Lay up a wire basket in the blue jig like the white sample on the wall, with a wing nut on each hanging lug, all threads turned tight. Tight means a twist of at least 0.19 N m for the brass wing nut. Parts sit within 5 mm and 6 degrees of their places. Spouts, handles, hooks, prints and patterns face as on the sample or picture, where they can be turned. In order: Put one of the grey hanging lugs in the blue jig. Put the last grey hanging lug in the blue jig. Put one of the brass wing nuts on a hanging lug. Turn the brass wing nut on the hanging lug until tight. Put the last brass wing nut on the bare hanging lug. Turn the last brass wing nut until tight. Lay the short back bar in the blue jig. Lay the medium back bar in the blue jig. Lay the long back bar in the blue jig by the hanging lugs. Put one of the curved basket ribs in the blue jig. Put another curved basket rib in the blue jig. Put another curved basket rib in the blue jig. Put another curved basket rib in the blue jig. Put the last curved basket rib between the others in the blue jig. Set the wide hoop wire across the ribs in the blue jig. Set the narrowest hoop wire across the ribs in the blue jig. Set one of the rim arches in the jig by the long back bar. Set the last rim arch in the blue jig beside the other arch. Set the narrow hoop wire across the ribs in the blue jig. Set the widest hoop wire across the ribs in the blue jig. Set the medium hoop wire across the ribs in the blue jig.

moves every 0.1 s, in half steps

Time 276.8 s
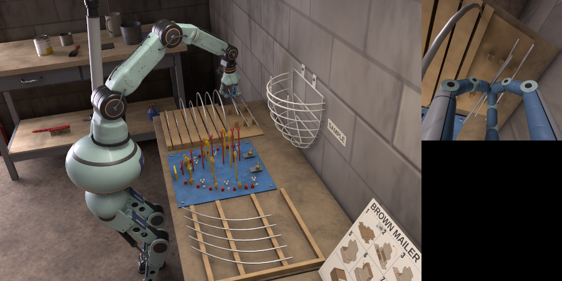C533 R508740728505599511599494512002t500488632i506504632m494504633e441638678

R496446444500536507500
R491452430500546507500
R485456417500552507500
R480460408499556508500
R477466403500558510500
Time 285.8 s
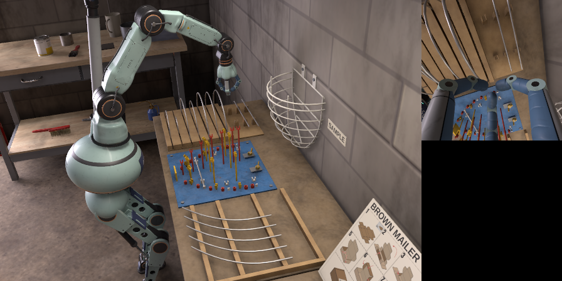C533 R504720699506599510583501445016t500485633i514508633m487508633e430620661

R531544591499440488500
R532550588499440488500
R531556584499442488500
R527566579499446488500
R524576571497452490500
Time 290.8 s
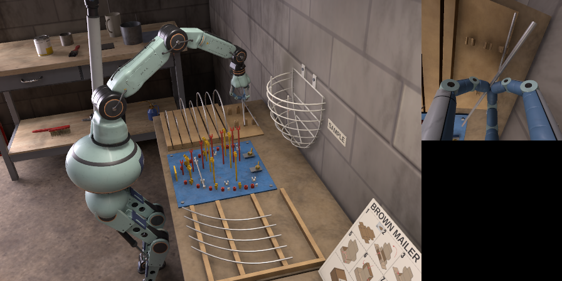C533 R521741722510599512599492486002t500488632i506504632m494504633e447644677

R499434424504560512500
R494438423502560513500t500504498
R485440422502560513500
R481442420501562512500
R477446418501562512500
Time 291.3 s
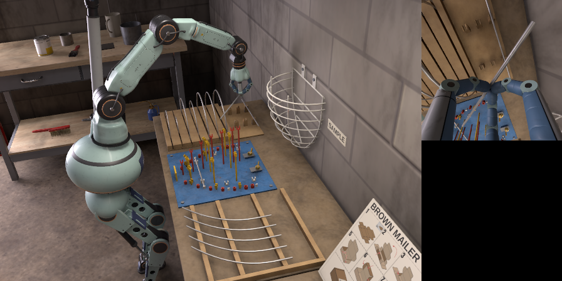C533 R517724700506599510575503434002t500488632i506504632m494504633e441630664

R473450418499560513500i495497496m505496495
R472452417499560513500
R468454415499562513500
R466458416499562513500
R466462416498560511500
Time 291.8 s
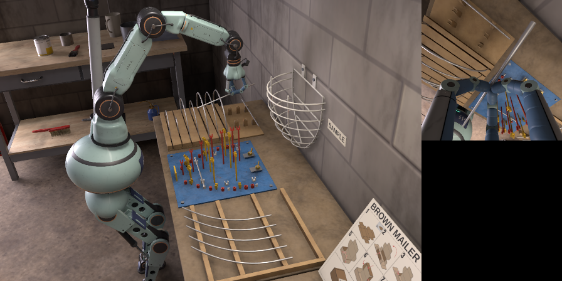C533 R508712677500600510525509404002t500488632i506504632m494504633e431619653

R465466414497560512500
R464470413497560512500
R464472410497562512500
R467478410495562511500
R466484409495562511500
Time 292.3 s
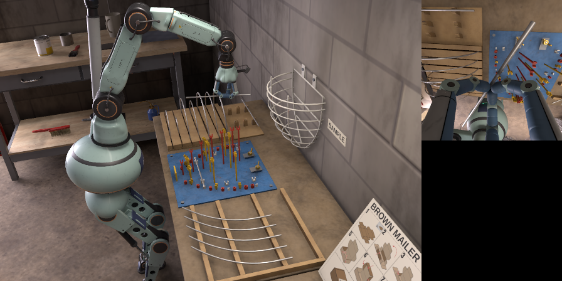C533 R498705652496600509466507406002t500488632i506504632m494504633e421612645

R469490409495562511500
R470498408494562512500
R472506407493562510500
R476518406493560510500
R482530410493558510500
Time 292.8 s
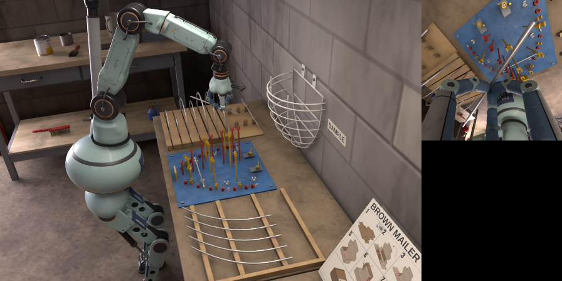C533 R490706627491599508420497441002t500488632i506504632m494504633e417610638

R486546412493558510500
R492562417491552509500
R496580426493544507500
R501590443494536505500
R504598458494528505500
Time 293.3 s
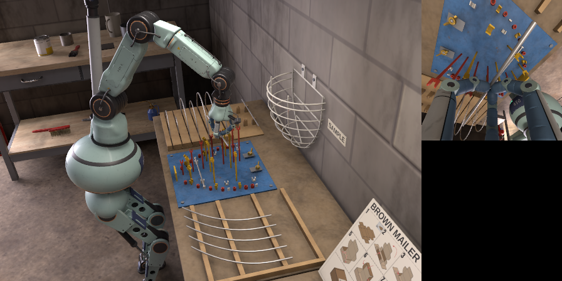C533 R488727608487599507403489480002t500488632i506504632m494504633e427616630

R506596474495518504500
R504600482497512500500t500505497i494496496m506495495
R503598490497508500500
R502588496i493496495m507495494
R500578497t500506496i492495494m508494493
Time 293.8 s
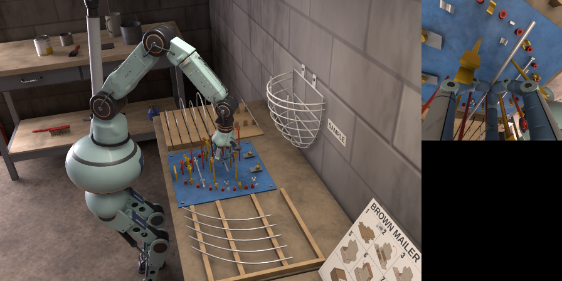C533 R489752604486599506402487489002t500488632i506504632m495504633e441628624

R495566496
R493554497t500507496i491495493m509494492
R496540498t500508495i491494492m510493491
R499528498i490494492
R500512500
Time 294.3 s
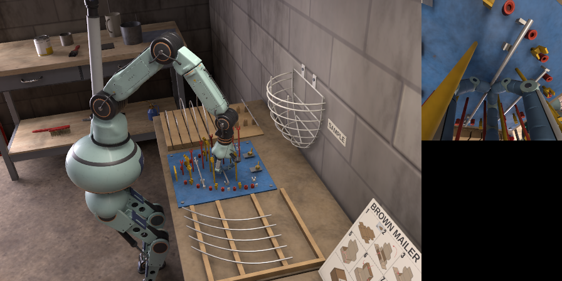C533 R488764603486599506401487489001t500488632i506504632m495504633e447635621

hold
hold
hold
hold
R500502500503502498500
R500504500506502495500
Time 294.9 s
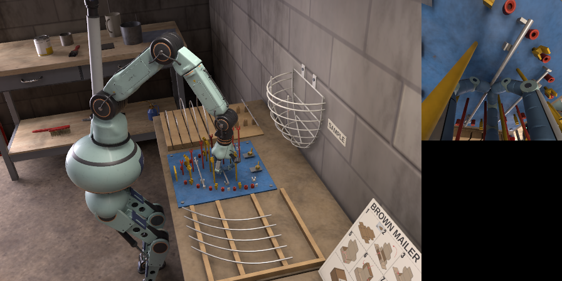C533 R489764604488599508401489489001t500488632i506504632m495504633e447635621

R499508498506502498500
R500512500
R500512500
R500510500
R500506503
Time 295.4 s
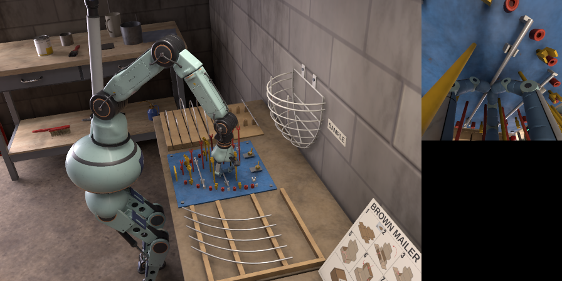C533 R488767604488599510401489490001t500488632i506504632m495504633e448637620

R501504504
R500504503
R498504501
hold
R500502500
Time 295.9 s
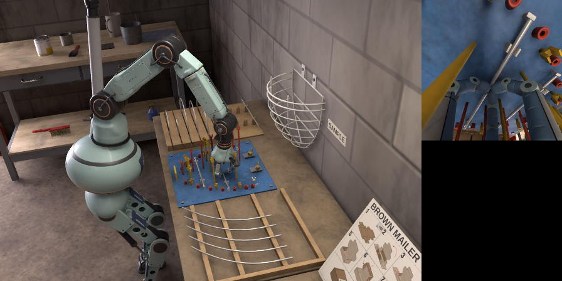C533 R488768604488599510401489490001t500488632i506504632m495505633e448637620

hold
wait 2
Rt500505497i494496495m506495494
Rt500501499i501500498m499499498
Rt500498500i505503500m493502499
Rt500497501i506503501m493502500
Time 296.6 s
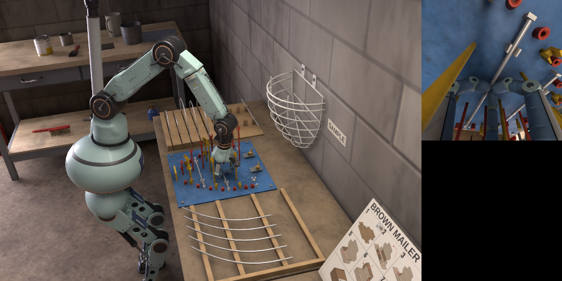C533 R488768604488599510401489490007t500487632i509505632m492506632e448637620

Rm494502500
Rm497501501
hold
hold
R502480499t500499500i502501500m499501500
R503458498
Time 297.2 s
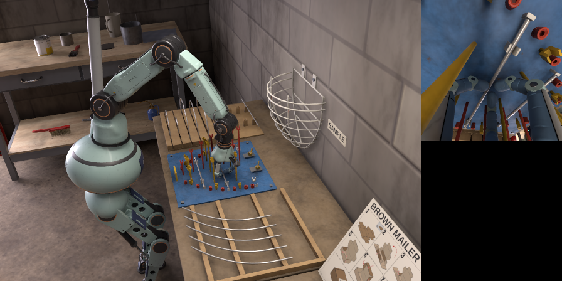C533 R489767604488599510401489490013t500485633i513507633m487507633e448636620

R506448501i501501500
R508446504
R508440504
R504430502
R503414500
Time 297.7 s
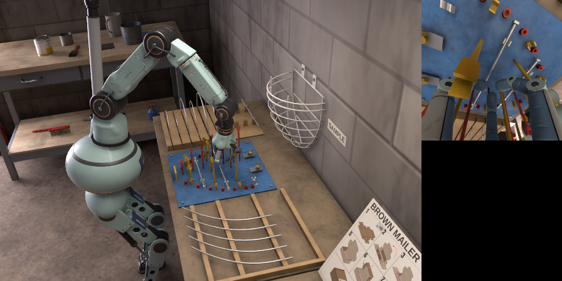C533 R490752605488599509401489490015t500484633i514508633m487508633e441628623

R504400505500496500500
R507396520502486499500
R510398537503472498500
R515418555504458495500
R522434571504448495500
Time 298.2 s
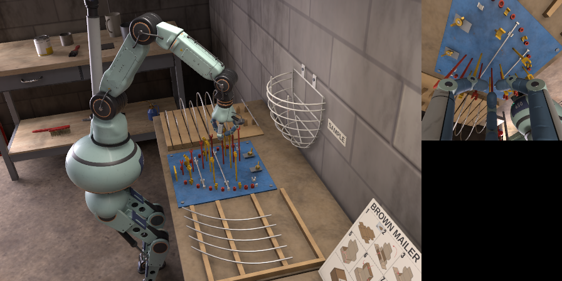C533 R492726610489599509403492475015t500484633i514508633m487508633e429617630

R524454581505440494500
R527466589505436494500
R526478590505436494500
R527486592505434494500
R527492592504432492500
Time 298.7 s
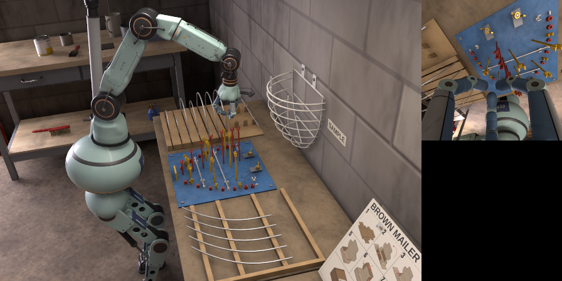C533 R500715636491599506438499422015t500484633i514508633m487508633e428616639

R528498593504430492500
R525502593505432494500
R527506592505434494500
R528510593505432494500
R527514592504432495500
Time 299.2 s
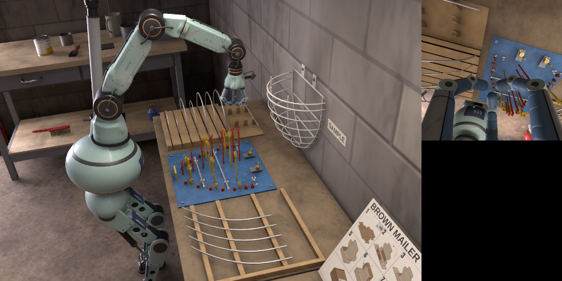C533 R508716661493600504499504400015t500484633i514508633m487508633e433620648

R527516592503432493500
R527518592503434493500
R526522590504434495500
R527526592502432496500
R527528589501434494500
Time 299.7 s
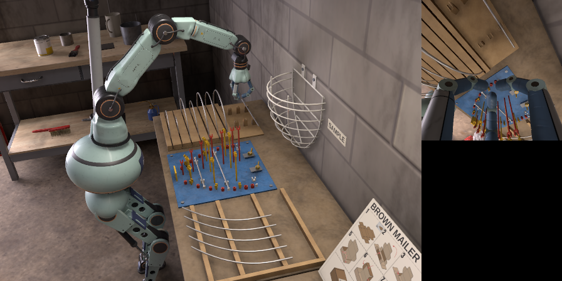C533 R515721686495600502560504420015t500484633i514508633m487508633e441629660

R526530590501434494500
R524534588502436496500
R524538588502436496500
R527544589502434496500
R526548587499436496500
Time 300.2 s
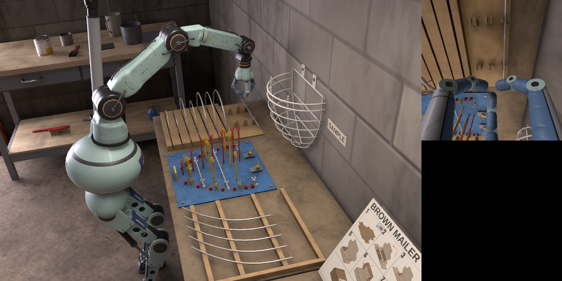C533 R523731711498600500595502470015t500484633i514508633m487508633e449645673

R524556584499440496500
R522562578500442497500
R519568563500454497500
R513570545500466497500
R508560524502482499500
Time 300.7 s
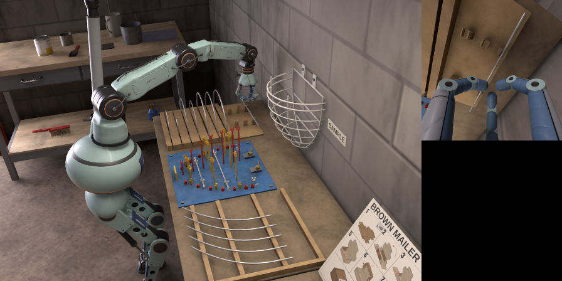C533 R528746728500600499599500514015t500484633i514508633m487508633e455670685

R504544509502494499500
R501524502
hold
hold
hold
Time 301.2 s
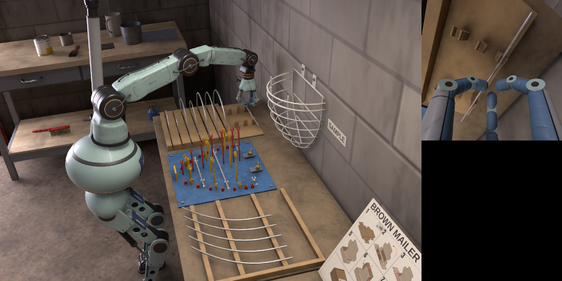C533 R529754730500600499598500520015t500484633i514508633m487508633e456674686

hold
R502512499
R502526496
R502532496498500501500
R502530499
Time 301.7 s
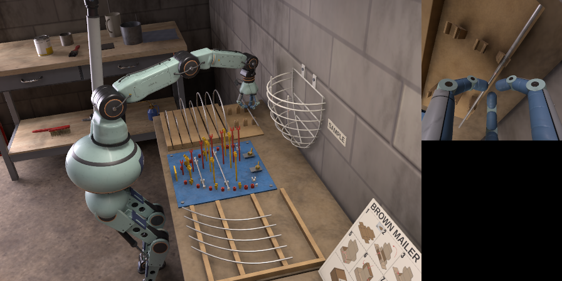C533 R529760730500600499598500520015t500484633i514508633m487508633e457677686

R500528500
R500522500
hold
R500502500
hold
hold
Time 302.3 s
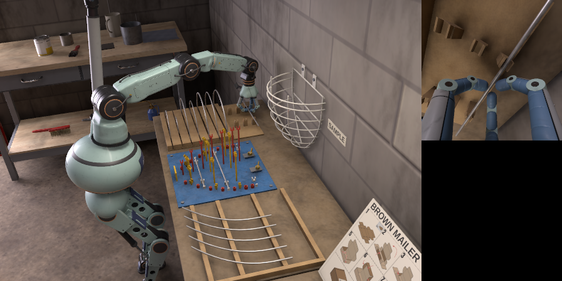C533 R529763730500600499598500520015t500484633i514508633m487508633e457680687

Rt500505500i495497500m504497500
hold
Rt500505500m504497500
Rt500499500i495497500m505497500
Rt500499499i495497499
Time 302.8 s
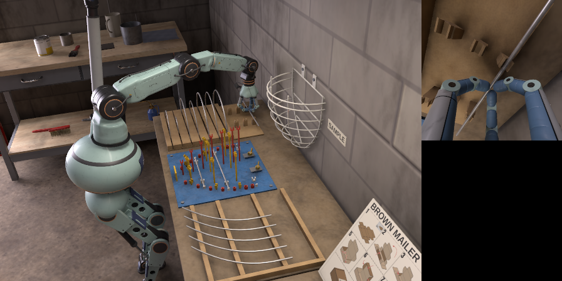C533 R529763730500600499598500520008t500488634i510506633m490506633e457680687

Ri495496499m505497499
Rt500503498i498498498m502499498
Rt500506497i495496495m505497495
Rt500509495i491494492m509495492
Rt500510494i490494491m510494491
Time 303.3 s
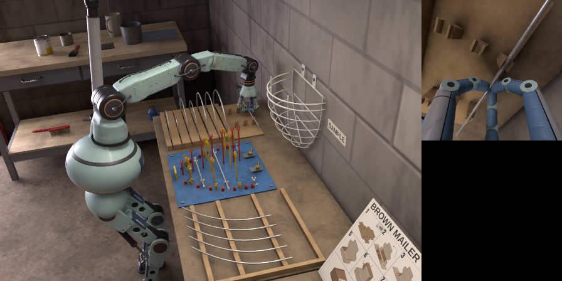C533 R529763730500600499598500520002t500488633i506504632m494504632e457680687

Rm510494492
hold
Rt500508495i492494493m508494493
Rt500505497i495496496m505496496
Rt500504498i497497497m503497498
R500498500
R500482500t500504498
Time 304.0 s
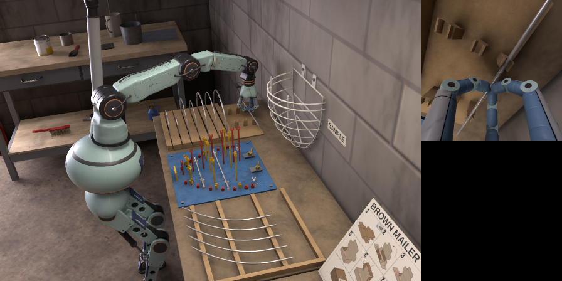C533 R529763730500600499598500520002t500488633i506504632m494505632e457680687

R500464500
R491450501
R476444505500502500500
R455430506500506500500
R438418503500512500500
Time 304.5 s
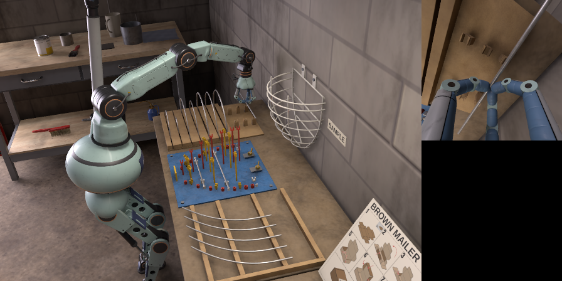C533 R524749731500600499598500518002t500488633i506504632m494505632e453664686

R442414498500536500500
R454418494500562500500
R471428487501580502500
R484436477501588502500
R493446463501586502500
